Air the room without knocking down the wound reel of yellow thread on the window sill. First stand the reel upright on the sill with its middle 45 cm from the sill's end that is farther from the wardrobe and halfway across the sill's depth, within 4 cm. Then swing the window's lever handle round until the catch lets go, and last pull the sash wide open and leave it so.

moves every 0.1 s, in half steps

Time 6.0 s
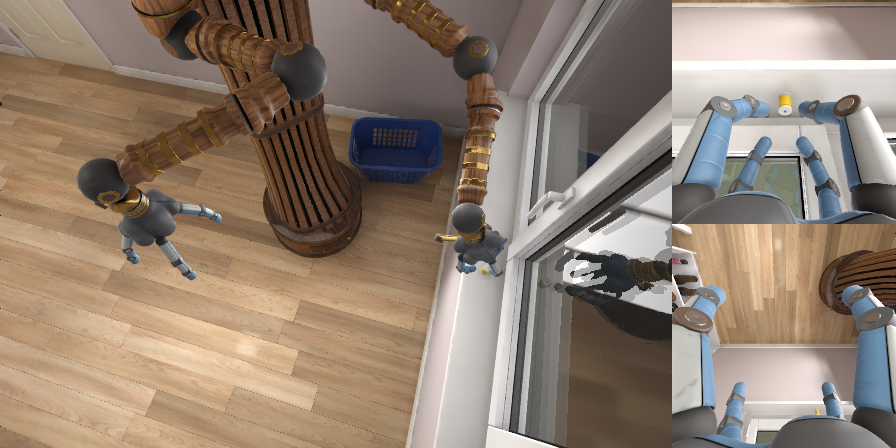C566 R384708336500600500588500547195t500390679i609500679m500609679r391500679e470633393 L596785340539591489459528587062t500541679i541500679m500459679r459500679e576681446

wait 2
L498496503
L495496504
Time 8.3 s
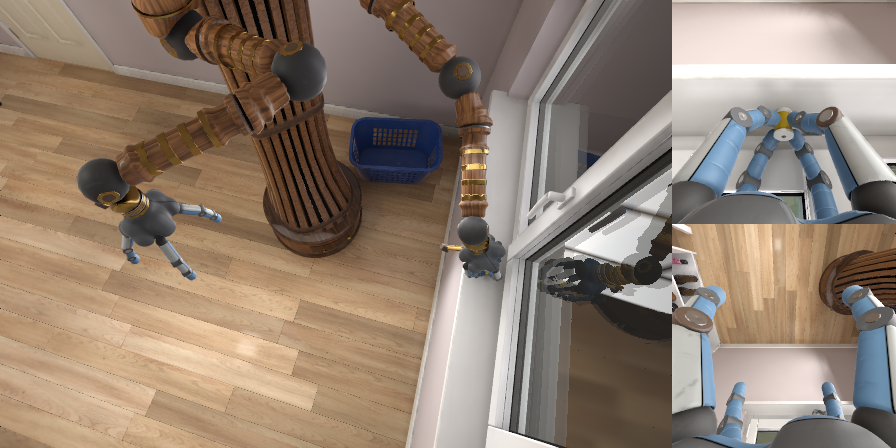C566 R384708336500600500588500547195t500390679i609500679m500609679r391500679e470633393 L604802338539591489459528586021t500520679i520500679m500479679r479500679e569693442

L498500503t500497499i496500499m500503499r503500499
L499498502t500496498i494500497m500506497r506500497
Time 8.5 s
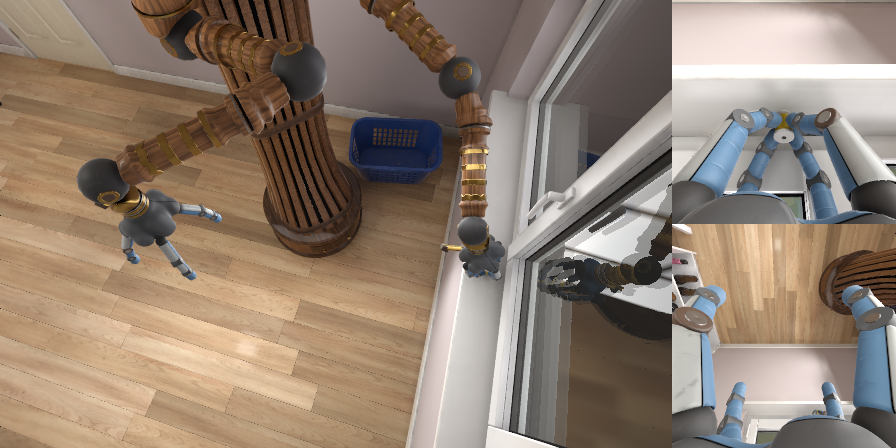C566 R384708336500600500588500547195t500390679i609500679m500609679r391500679e470633393 L604802338539591489459528586015t500517678i517500678m500482678r482500678e569693442

L496494502t500496497i493500495m500508495r508500495
L496486502t500495498i493500496m500508496r508500496
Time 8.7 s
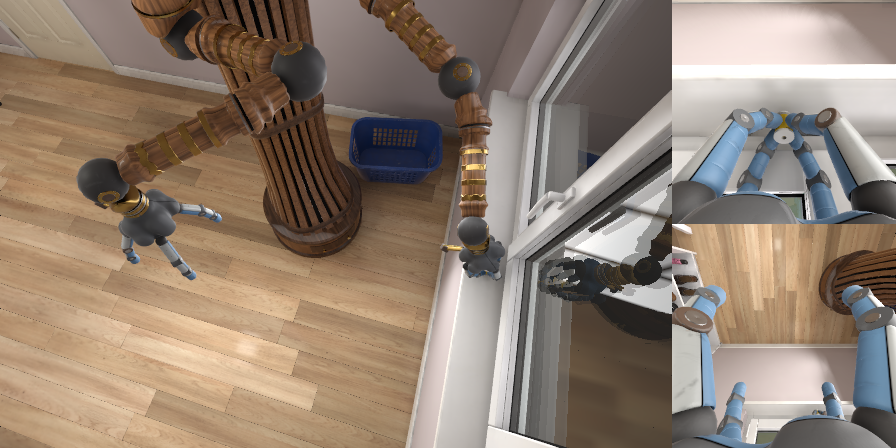C566 R384708336500600500588500547195t500390679i609500679m500609679r391500679e470633393 L603802338539591489459528586013t500516677i516500677m500484677r484500677e568693442

L495480504r506500497
L493474505m500506497
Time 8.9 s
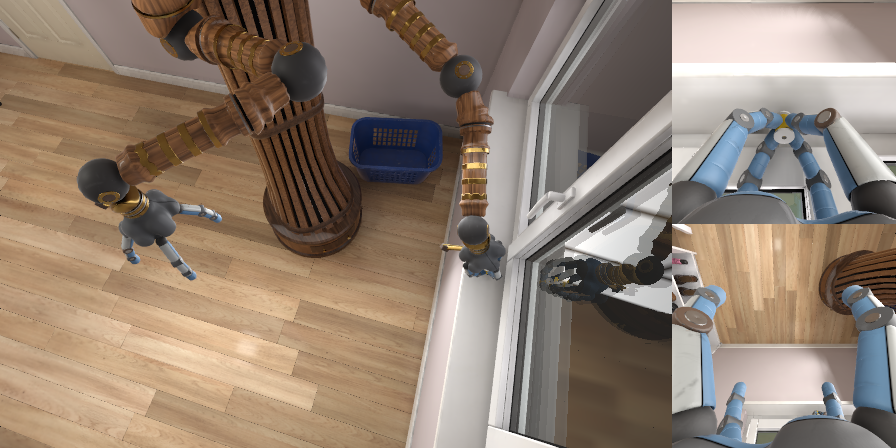C566 R384708336500600500588500547195t500390679i609500679m500609679r391500679e470633393 L603801338539591489459529586013t500516678i516500677m500484677r484500677e570692442

L492466507
L490460506
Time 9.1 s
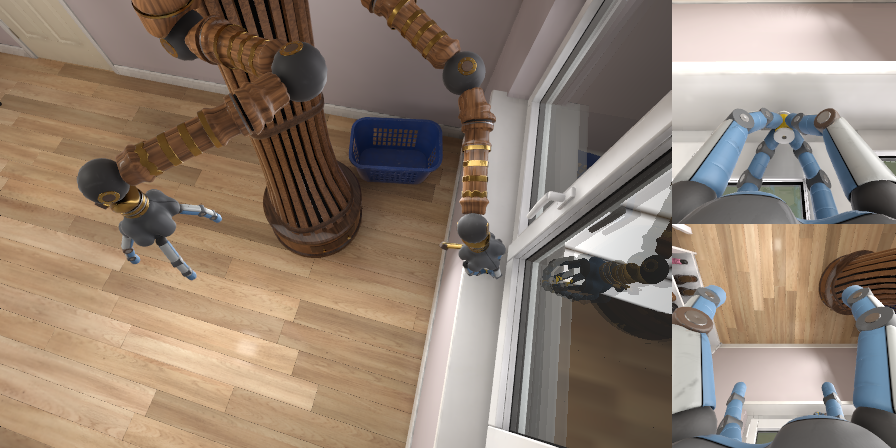C566 R384708336500600500588500547195t500390679i609500679m500609679r391500679e470633393 L602798339539591488459529586013t500516678i516500677m500484677r484500677e571689443

L493462505
L493472505
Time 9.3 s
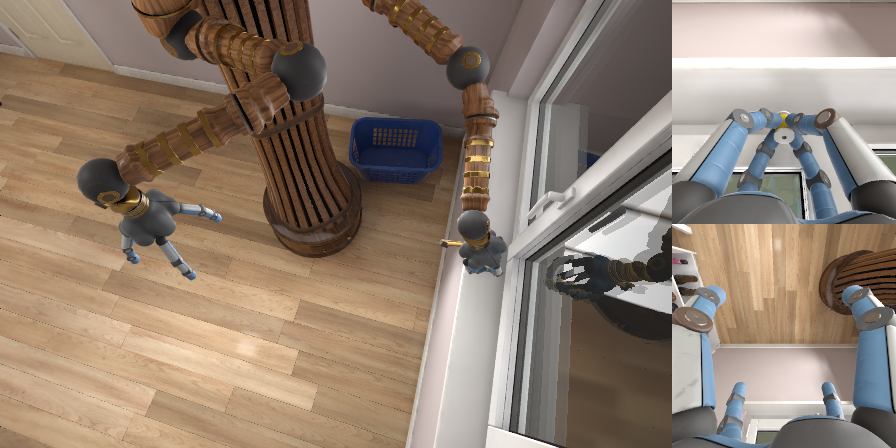C566 R384708336500600500588500547195t500390679i609500679m500609679r391500679e470633393 L602793339539591488459529586012t500516678i516500677m500484677r484500677e573686444

L496484502
hold
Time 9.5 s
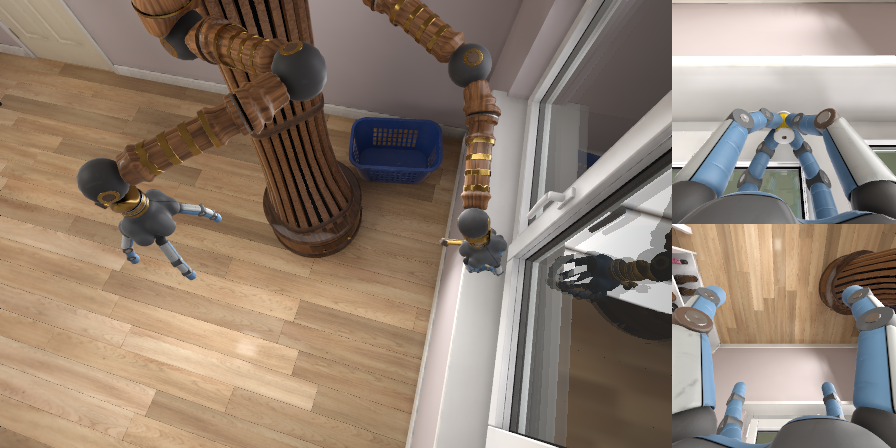C566 R384708336500600500588500547195t500390679i609500679m500609679r391500679e470633393 L601791339539591488459529586012t500516678i516500677m500484677r484500677e574685444

hold
hold
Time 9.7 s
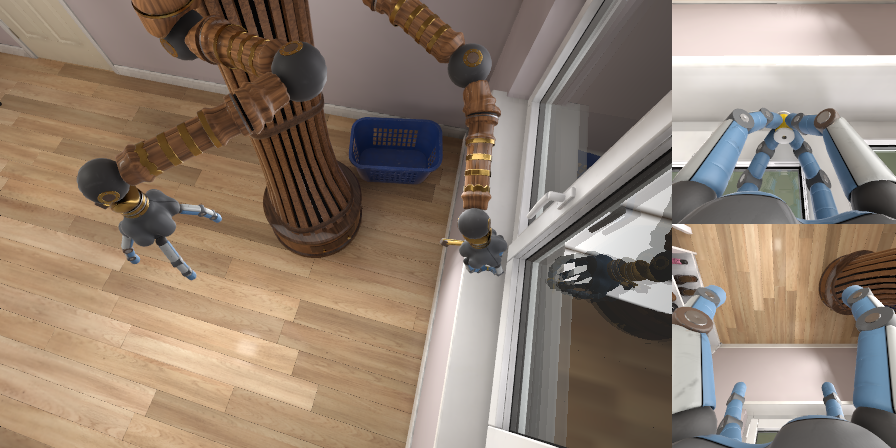C566 R384708336500600500588500547195t500390679i609500679m500609679r391500679e470633393 L601791339539591489459529586012t500516678i516500677m500484677r484500677e573685444

Rt500503500i498500500m500498500r502500500 L498496520
Rt500508500i492500500m500492500r508500500 L500494539501500503500
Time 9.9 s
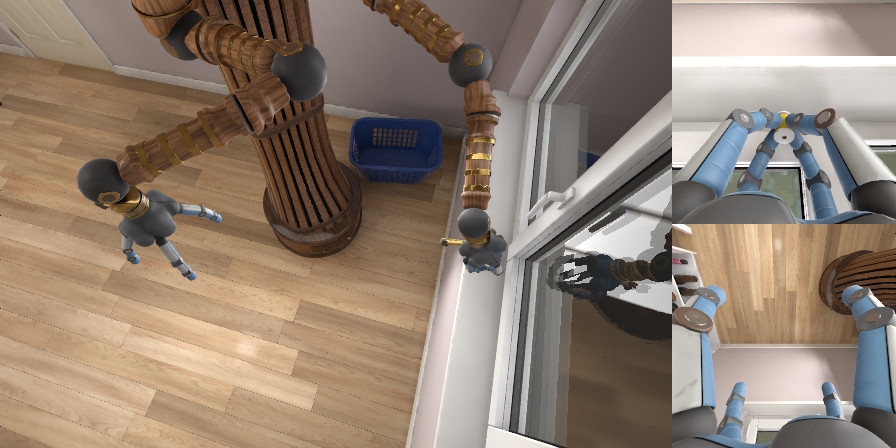C566 R384708336500600500588500547195t500391679i609500679m500609679r391500679e470633393 L601791340539591489459528586012t500516678i516500677m500484677r484500677e575685445

Rt500512500i488500500m500488500r512500500 L503492562501500505500
Rt500510500i489500500m500489500r511500500 L506492582501500505500e550496561
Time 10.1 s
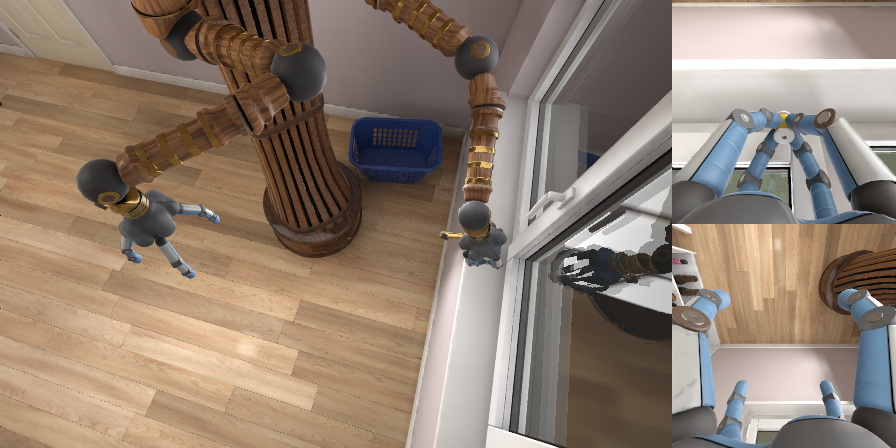C566 R383708336500600500588500547188t500396679i604500679m500604679r396500679e470633393 L601791344538592489458528587012t500516678i516500677m500484677r484500677e580683451

Rt500508500i489500500m500489500r511500500 L508492597502500508500t500494497i491501496m500508496r508499497
Rt500505500i489500500m500489500r511500500 L511494604503500511500t500493496i490501495m500509495r509499496
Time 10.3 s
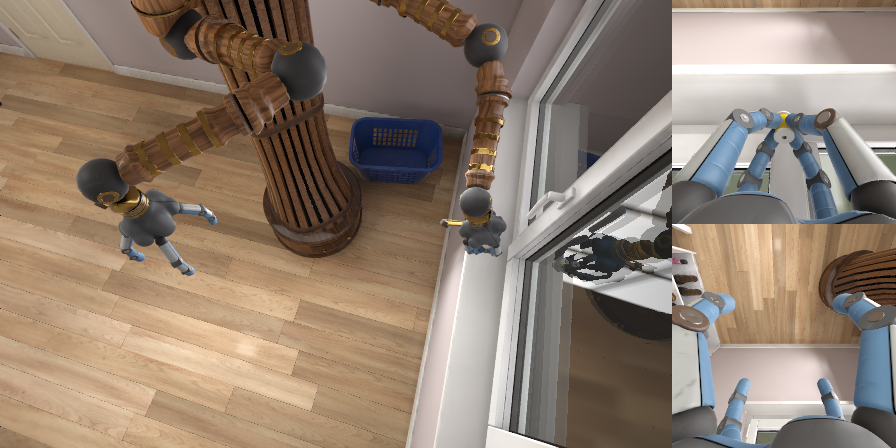C566 R384708336500600500588500547171t500404679i595500679m500595679r405500679e470633393 L602790357535593489458526587012t500516678i516500677m500484677r484500677e587681460

Rt500505500i489500500m500489500r511500500 L515494606505500512500i489501494m500510495r510499495
Rt500506500i489500500m500489500r511500500 L515496606505500512500t500493496
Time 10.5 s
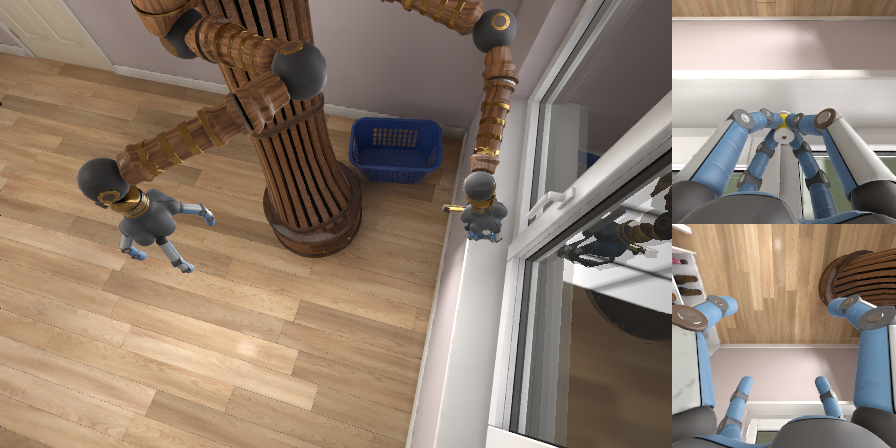C566 R384708337500600500588500547163t500407679i590500679m500590679r410500679e470633393 L604790366532594490457524587012t500516678i516500677m500484677r484500677e593679471

Rt500507500i489500500m500489500r511500500 L519496606505500512500r509500495
Rt500508500i489500500m500489500r511500500 L524496606505498512500
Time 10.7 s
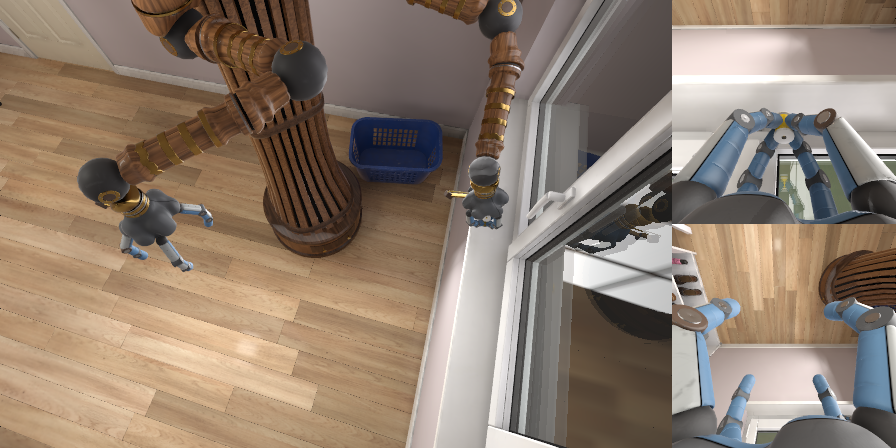C566 R384708336500600500588500547150t500412679i582500679m500582679r418500679e470633393 L606789380528596491456521587012t500516678i516500677m500484677r484500677e598677481

Rt500508500i489500500m500489500r511500500 L527498604506498513500
Rt500509500i489500500m500489500r511500500 L533500602506500513500e523502580
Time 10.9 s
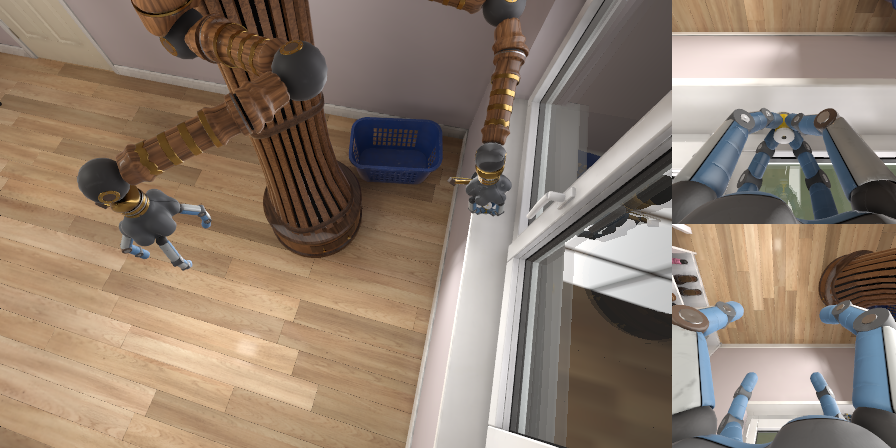C566 R384708336500600500588500547142t500415679i577500679m500577679r423500679e470633393 L608789389524597492455518587012t500516678i516500677m500484677r484500677e602676491

Rt500509500i490500500m500490500r510500500 L542502599505500512500
Rt500509500i495500500m500495500r505500500 L547506594505500512500
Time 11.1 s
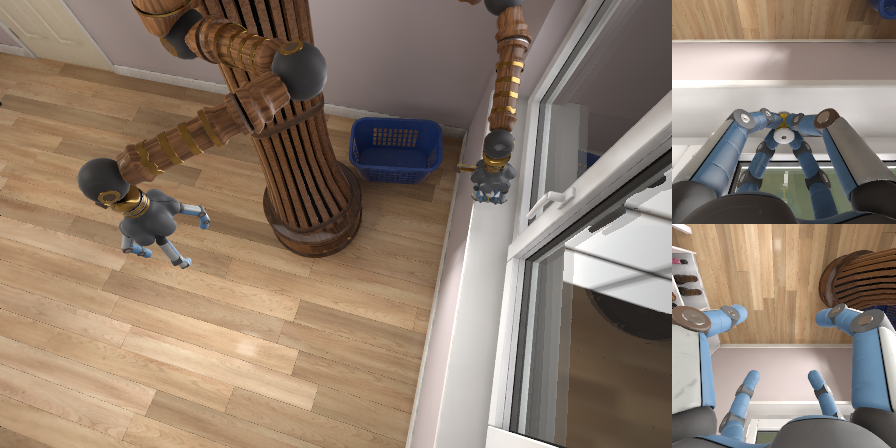C566 R384708337500600500588500547127t500422679i569500679m500569679r431500679e470633393 L613790403519598494454514588012t500516678i516500677m500484677r484500677e604676502

Rt500509500i496500500m500496500r504500500 L551508592503500511500t500494497i492500496m500508496r507500496
Rt500510500 L551512587504500509500t500495497i493500496m500506497r506500497
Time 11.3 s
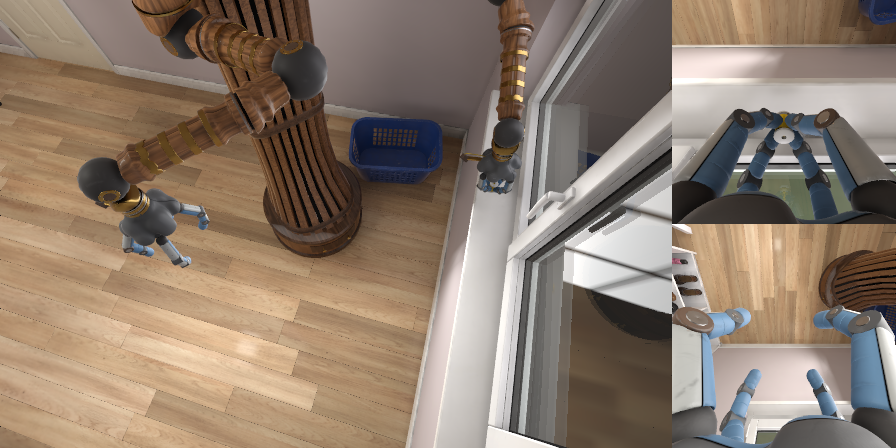C566 R384708337500600500588500547119t500428679i567500679m500567679r433500679e470633393 L619791413515599495454511588012t500516678i516500677m500484677r484500677e605675511

Rt500506499i487500498m500487498r513500498 L544526572503500506500r505500497
Rt500501500i499500500m500499500r501500500 L534538552501500505500r506500496
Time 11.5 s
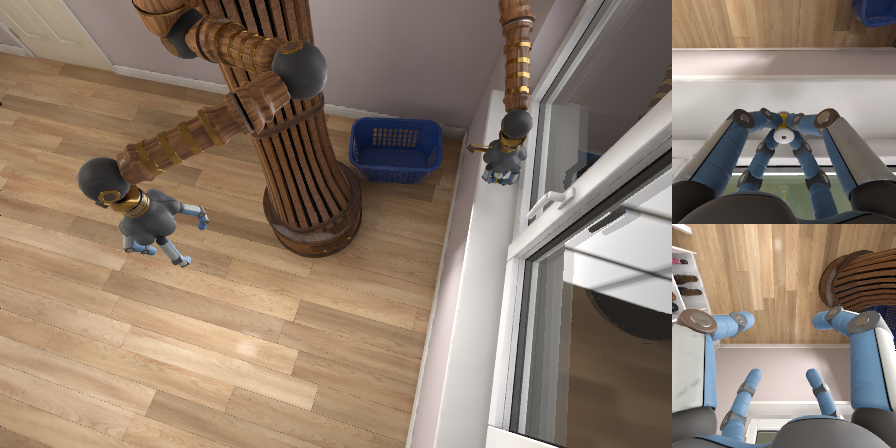C566 R384708337500600500588500547113t500433679i565500679m500565679r435500679e470633393 L624793420512599496454509588012t500516678i516500677m500484677r484500677e606676517

Rt500504499i496500499m500496499r504500499 L522540529i493500497r506500497
Rt500502500i505500500m500505500r495500500 L509534512
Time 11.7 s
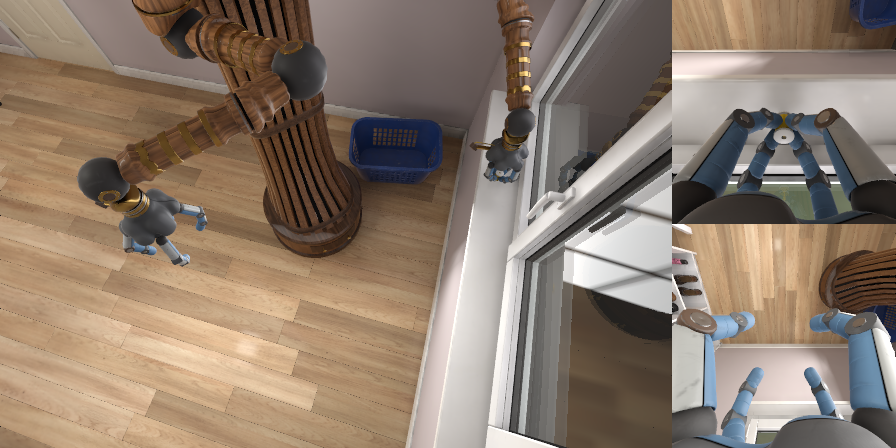C566 R384708337500600500588500547108t500434679i561500679m500561679r439500679e470633393 L628799425510599496453508588012t500516678i516500677m500484677r484500677e605679519

L501526503e495528488
L500516500t500497498i495500497m500505498r504500498e496522486
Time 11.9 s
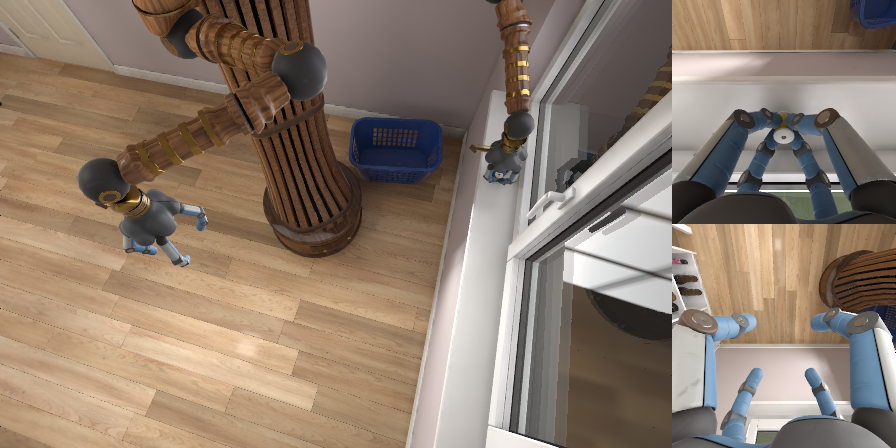C566 R384708336500600500588500547106t500436679i562500678m500562678r438500678e470633393 L628802425510599497453508588012t500516678i516500678m500484677r484500677e605682519

L498508499t500499499i498500499m500502499r501500499e497514489
L497502501t500501500i501500500m500499500r499500500
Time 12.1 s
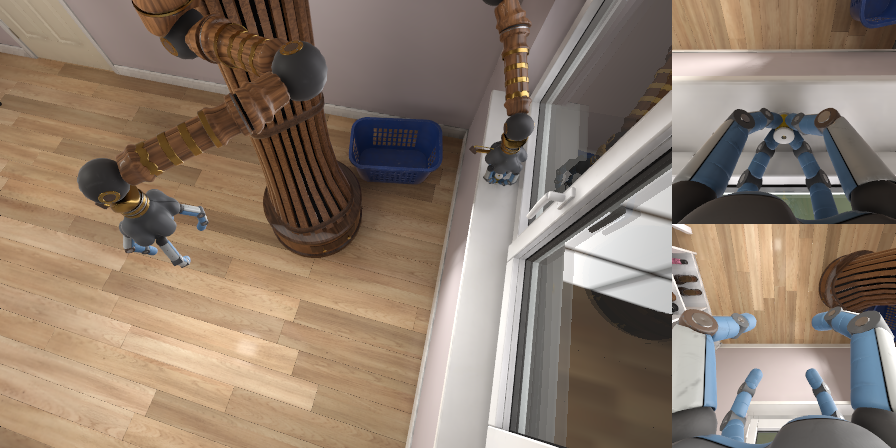C566 R384708336500600500588500547109t500436679i564500678m500564678r436500678e470633393 L628803425510599497453508588013t500516678i516500678m500484677r484500677e605683518

Lt500501500i502500500m500498500r498500500
L497500501t500502500i502500500m500498500r498500500
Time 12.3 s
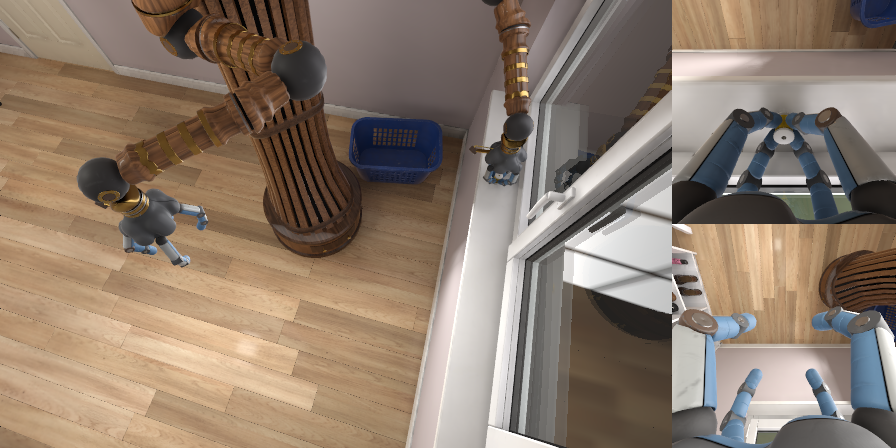C566 R384708337500600500588500547109t500436679i564500678m500564678r436500678e470633393 L628803425511599497453508588015t500517678i517500678m500482677r483500677e605683518

Lt500503500i503500500m500497500r497500500
Lt500507500i506500500m500494500r494500500
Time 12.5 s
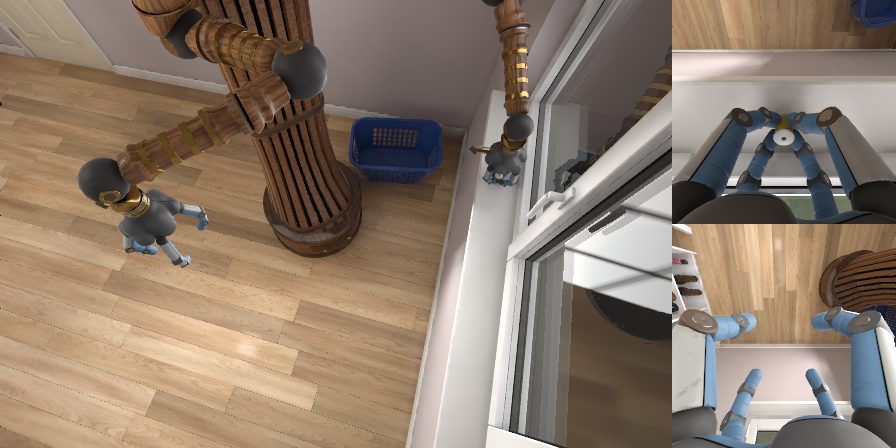C566 R384708336500600500588500547109t500436679i564500678m500564678r436500678e470633393 L628804425510599497453508588017t500518678i518500678m500482677r482500677e605683518

Lt500512501i512500501m500488501r488500501
Lt500512501i513500501m500488501r488500501
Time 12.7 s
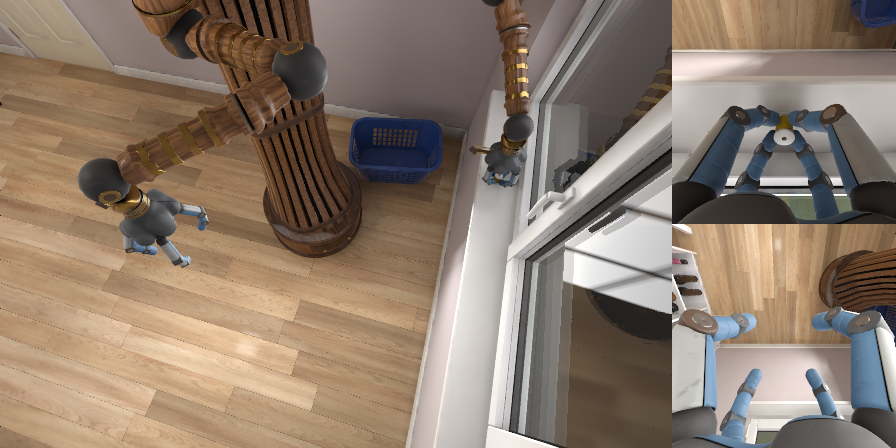C566 R384708336500600500588500547109t500436679i564500678m500564678r436500678e470633393 L628804425510599497453508588028t500524678i523500678m500477677r477500677e605683518

L496496502t500509501m500490501r490500501
Lr495500501
